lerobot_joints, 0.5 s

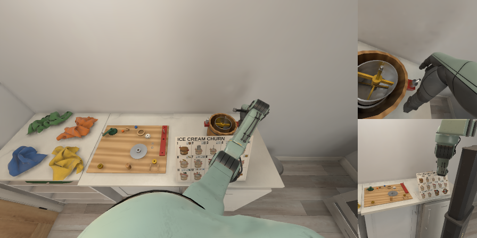R joints 64 45 62 11 -71 -19, 465 -663 184, 0 -1 -100, 70 -72 1, 81, tips 19 -12 148, 19 124 148, 8 52 89, -13 48 79. Torso joints 804. Base. Head -25 49. Camera 101 -34 872, 60 -28 -75, -43 -90 0
{"j1.pos": 64.1, "j2.pos": 45.0, "j3.pos": 62.1, "j4.pos": 11.3, "j5.pos": -71.2, "j6.pos": -18.7, "grip.pos": 71, "thumb_x.pos": 19.3, "thumb_y.pos": -12.2, "thumb_z.pos": 147.6, "index_x.pos": 19.1, "index_y.pos": 124.3, "index_z.pos": 148.4, "middle_x.pos": 7.9, "middle_y.pos": 52.3, "middle_z.pos": 89.5, "ring_x.pos": -13.2, "ring_y.pos": 48.1, "ring_z.pos": 79.2, "t1.pos": 804.3, "forward.pos": 0.0, "left.pos": 0.0, "turn_left.pos": 0.0, "pan.pos": -25.4, "tilt.pos": 48.6}

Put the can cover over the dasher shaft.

{"j1.pos": 63.8, "j2.pos": 45.7, "j3.pos": 67.0, "j4.pos": 11.0, "j5.pos": -76.7, "j6.pos": -17.6, "grip.pos": 58, "thumb_x.pos": 19.2, "thumb_y.pos": -1.7, "thumb_z.pos": 149.0, "index_x.pos": 19.1, "index_y.pos": 112.0, "index_z.pos": 149.9, "middle_x.pos": 8.0, "middle_y.pos": 52.6, "middle_z.pos": 89.8, "ring_x.pos": -13.2, "ring_y.pos": 48.3, "ring_z.pos": 78.8, "t1.pos": 804.4, "forward.pos": 0.0, "left.pos": 0.0, "turn_left.pos": 0.0, "pan.pos": -25.3, "tilt.pos": 48.6}
